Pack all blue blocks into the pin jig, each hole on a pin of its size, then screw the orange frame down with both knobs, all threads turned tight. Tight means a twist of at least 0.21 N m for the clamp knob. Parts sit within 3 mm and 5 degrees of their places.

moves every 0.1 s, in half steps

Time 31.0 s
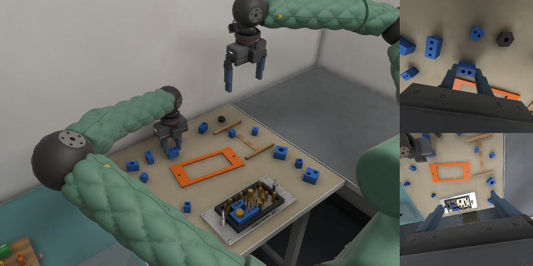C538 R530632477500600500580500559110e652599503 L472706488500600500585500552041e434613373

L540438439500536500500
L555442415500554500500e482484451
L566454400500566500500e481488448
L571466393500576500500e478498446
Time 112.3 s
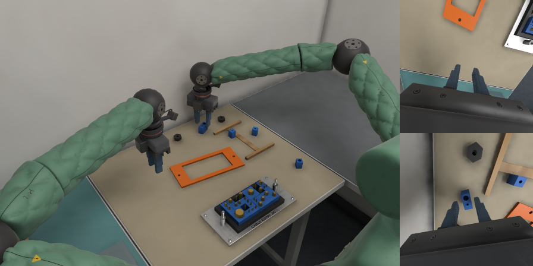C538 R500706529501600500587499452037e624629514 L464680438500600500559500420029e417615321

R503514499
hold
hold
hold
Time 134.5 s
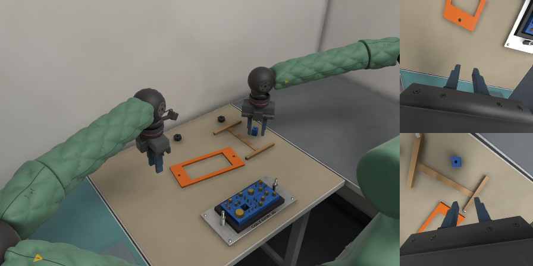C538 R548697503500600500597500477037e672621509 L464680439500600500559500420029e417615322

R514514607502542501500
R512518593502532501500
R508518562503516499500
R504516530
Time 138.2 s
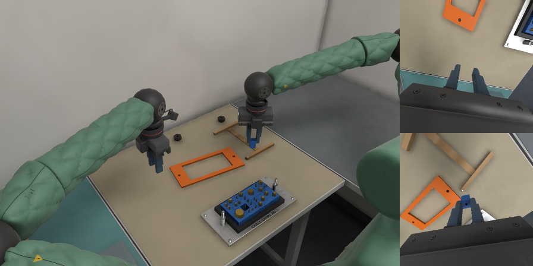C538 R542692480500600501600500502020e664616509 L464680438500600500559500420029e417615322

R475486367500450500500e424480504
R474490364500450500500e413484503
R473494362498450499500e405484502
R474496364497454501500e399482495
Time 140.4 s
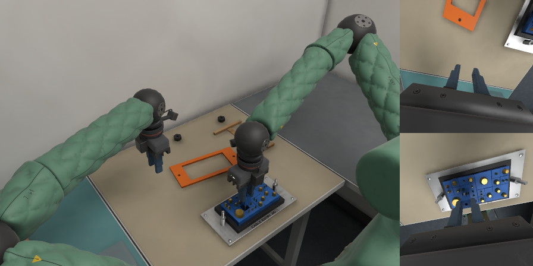C538 R530694421500600500580500560020e618605504 L464680438500600500559500420029e417615322

R503508497
R503514497
R503520499
R504522500
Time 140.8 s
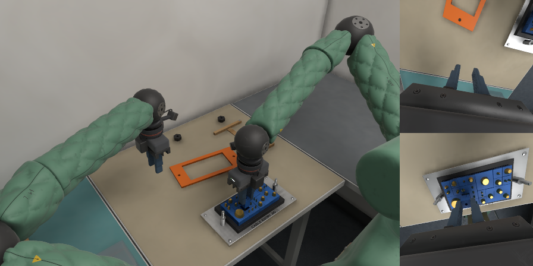C538 R530697421500600500580500559020e617607505 L464680438500600500559500420029e417615322

R504522500
R503516499
R503506499
hold
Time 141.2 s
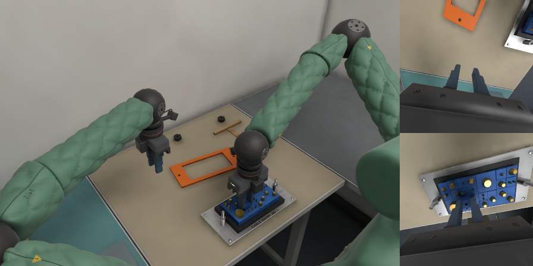C538 R530701421500600500580500560020e615609506 L464680438500600500559500420029e417615322

hold
R503498499500500500540
R503498499500500500540e497502501
R502498501500500500540
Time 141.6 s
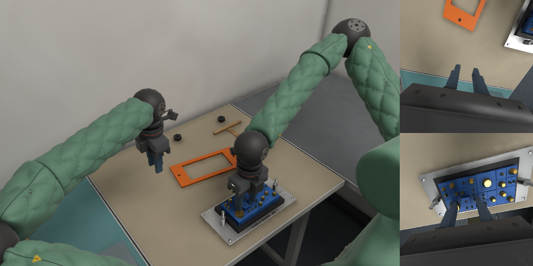C538 R530701421500600500580500560053e615609505 L464680438500600500559500420029e417615322

R502498501500500500540
R503498499500500500540
R503496499500500500540
R503496499500500500530
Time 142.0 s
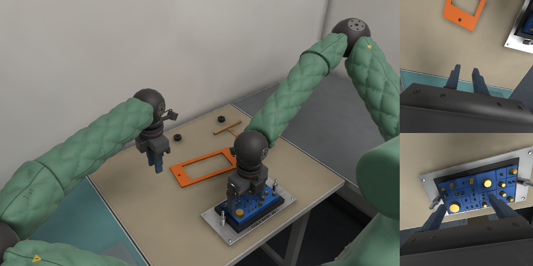C538 R530701421500600500580500560100e615609505 L464680438500600500559500420029e417615322

R503498499
hold
hold
R499492506
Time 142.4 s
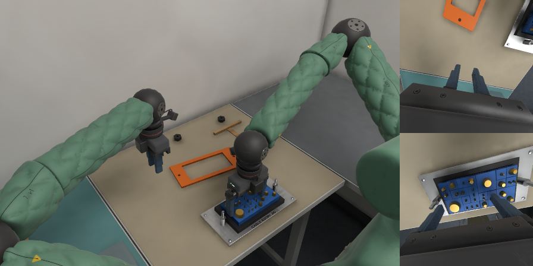C538 R530701421500600500580500560110e615609505 L464680438500600500559500420029e417615322

R495482515
R484476537500520500500
R467478566500554500500e525496502
R457486588500580500500e526492500
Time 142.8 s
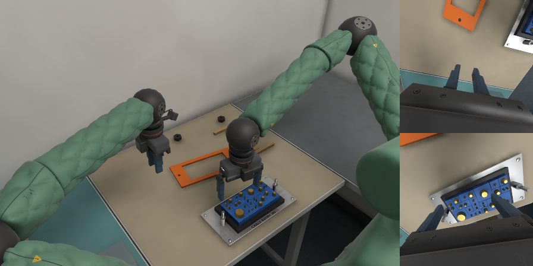C538 R524697432501600500593499536110e620607505 L464680438500600500559500420029e417615322

R458494591500590500500e517494501
R460498587502594501500e507494499
R458502586502598501500e499496497
R459506584502596501500e493498497
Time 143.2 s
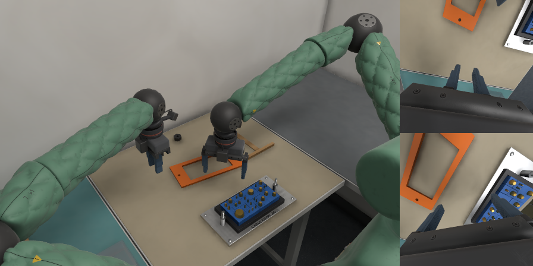C538 R515697452501600499593499464110e623605505 L464680438500600500559500420029e417615322

R459508584502596501500e486498498
R458514586502592501500e478504499
R457522588502586501500e474508500
R464526576502566501500e473514501
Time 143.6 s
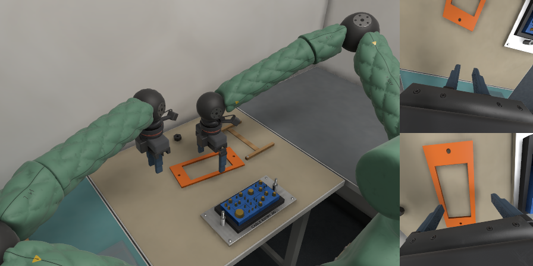C538 R505702471501600499550499414110e620604504 L464680438500600500559500420029e417615322

R479524548502532501500
R491518520
R499514506
R503510499
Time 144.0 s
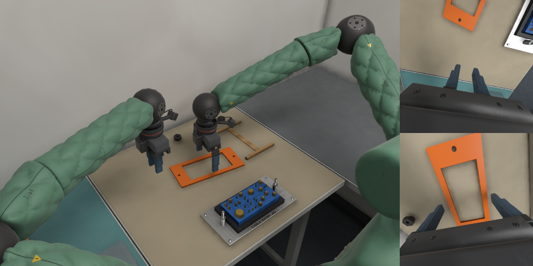C538 R503706476501600500544500410110e618606504 L464680438500600500559500420029e417615322

R503508499
R503504499
R503504499
R503502499
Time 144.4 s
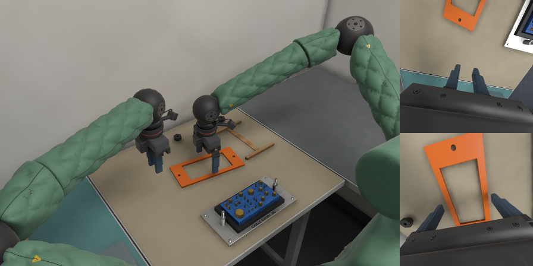C538 R503708476501600500544500410110e617607505 L464680438500600500559500420029e417615322

R503500499
hold
R503498499
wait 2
R501502503495500498500
R502506505489500495500
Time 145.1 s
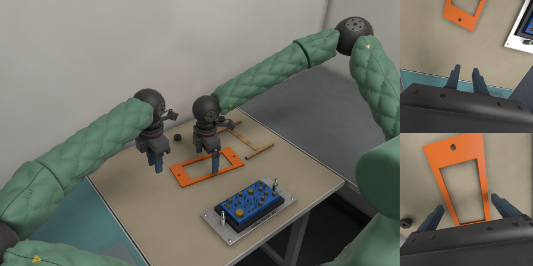C538 R503708476501600498544498410110e617608505 L464680438500600500559500420029e417615322

R503512503489500495500
R502518501
R503514497498500499500
R505504493
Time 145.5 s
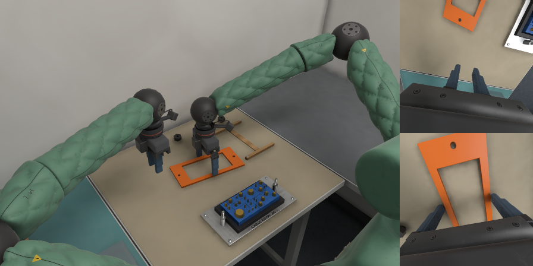C538 R503712476504600493544492410110e616612507 L464680438500600500559500420029e417615322

R505500493
R504500495501500503500
R503502497507500505500
R503504499511500505500e487492494
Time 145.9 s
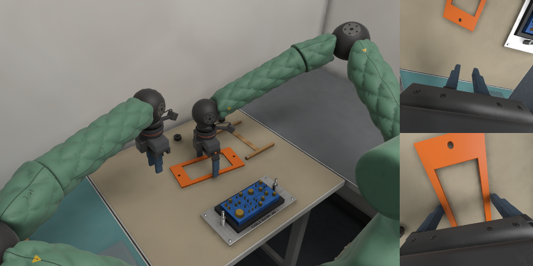C538 R503713475502600495544495410110e617611507 L464680438500600500559500420029e417615322

R502502501509500504500
R502500501505500502500
R502500501
hold
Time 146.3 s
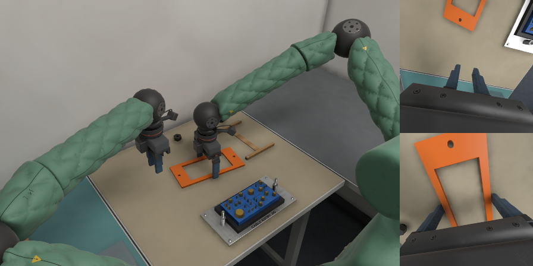C538 R503714476500600500544500410110e616609506 L464680438500600500559500420029e417615322

hold
hold
R503496499500500500460
R503498499500500500460
R503498499499500502460
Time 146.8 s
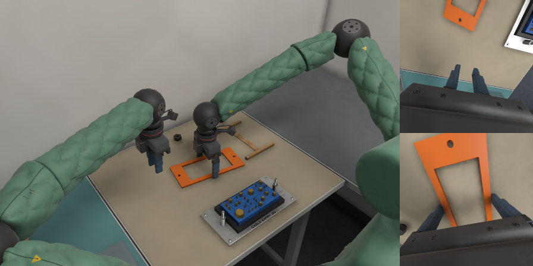C538 R503714475501600500544500410108e616609505 L464680438500600500559500420029e417615322

R504498500499500502490
R504490500500500500490
R503474499500500500490
R504448495
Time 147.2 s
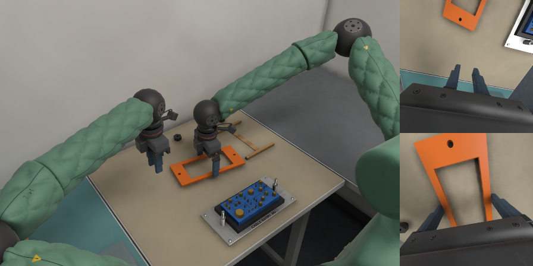C538 R503712475501600500544500410108e616608505 L464680438500600500559500420029e417615322

R509418489499498502500e516470489
R517398477500494500500
R524392465500494500500
R534400452500494500500
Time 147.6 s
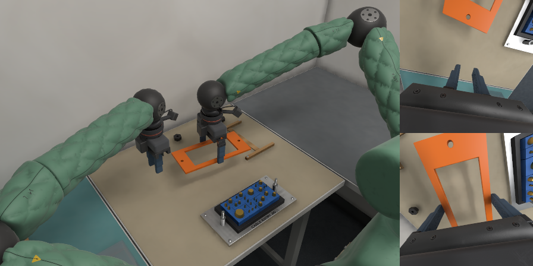C538 R506692471500600500547500412108e623599502 L464680438500600500559500420029e417615322

R544412440500492500500e530462482
R548426430500490500500e528462482
R555438419500492500500e525468483
R560456413498492499500e523476486
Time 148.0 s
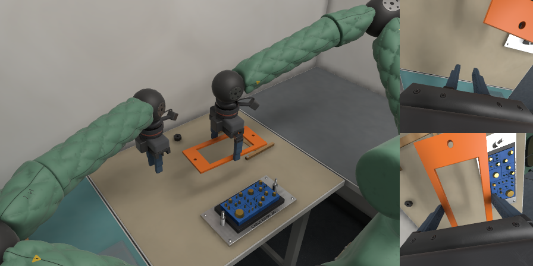C538 R518675453500600501553501415108e632589497 L464680438500600500559500420029e417615322

R564476410498492499500e518482488
R564502408498492499500e508488492
R560530413500492500500e493496497
R550558426500492500500e479510504
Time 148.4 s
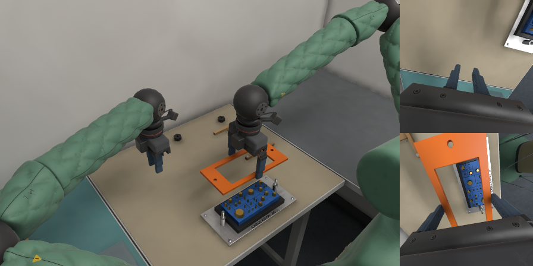C538 R529676436500600500557501418108e635585494 L464680438500600500559500420029e417615322

R537578446498494499500e465522511
R524574469
R513552486
R506532496
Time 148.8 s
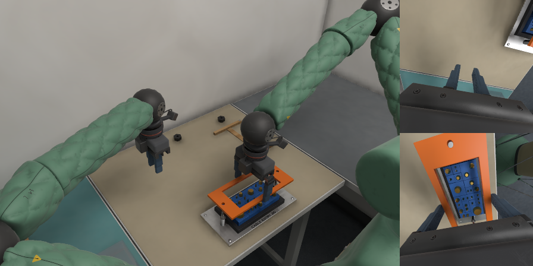C538 R535692428500600500559500419108e629588496 L464680439500600500559500420029e417615322

R503516497
R503508497
R503506499
R502504501
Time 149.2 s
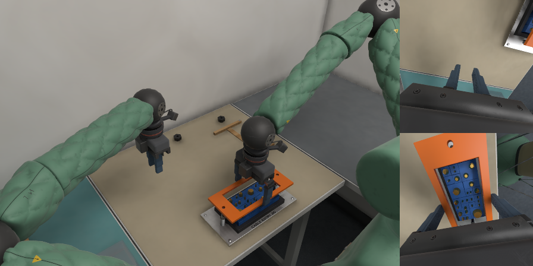C538 R535695428500600500559500419108e628590497 L464680438500600500559500420029e417615322

R502502501
R502502501
hold
R503500499
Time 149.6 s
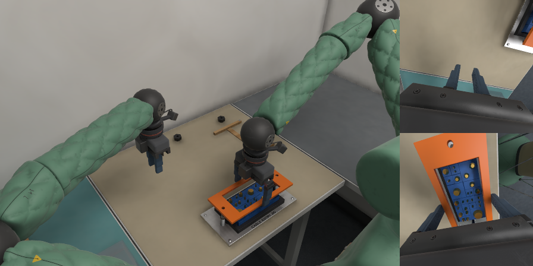C538 R535696428500600500559500419108e627590497 L464680438500600500559500420029e417615322

R503498499
hold
hold
R503498499502498501500
R502500496503498499500
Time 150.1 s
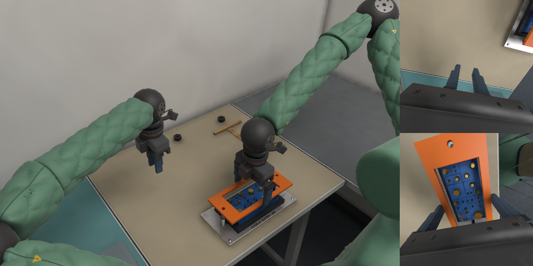C538 R535696428500600500560500420108e627590497 L464680438500600500559500420029e417615322

R502504496
R501506498
R502508501
R502508501
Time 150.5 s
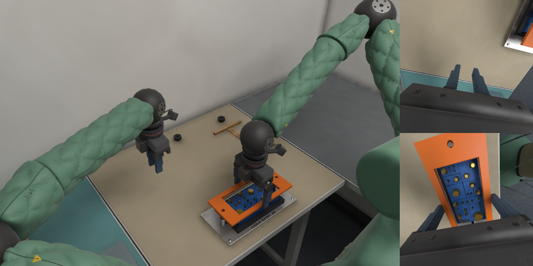C538 R535698428501600501560500420108e625591497 L464680438500600500559500420029e417615322

R503504499
R503498499e496502500
hold
hold
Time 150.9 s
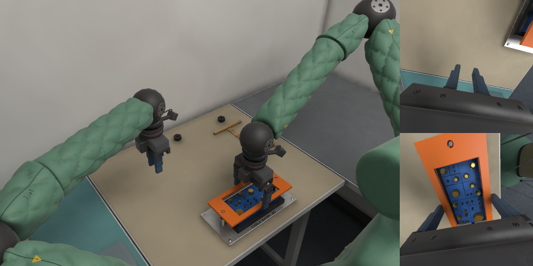C538 R534699428501600501560500420108e624590497 L464680438500600500559500420029e417615322

R503506499
R503514499
R503518499
R503516499
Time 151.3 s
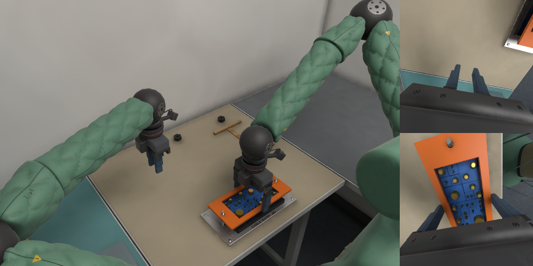C538 R535702428501600501560500420108e623592498 L464680438500600500559500420029e417615322

R503510499
R503504499
hold
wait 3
R503500499500500500510
